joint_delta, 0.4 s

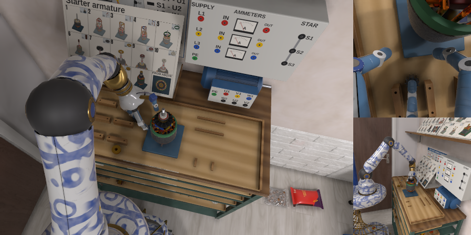R joints -11 32 4 101 -29 60 -111, 502 12 59, -5 -41 -91, -80 56 -21, 76, tips 0 -46 146, 39 23 146, -41 24 147. Torso joints 506. Base. Camera 120 -158 797, 48 7 -87, 22 -97 4

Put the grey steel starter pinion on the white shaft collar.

R551466543499562488397501t500500500i500499500m500500499
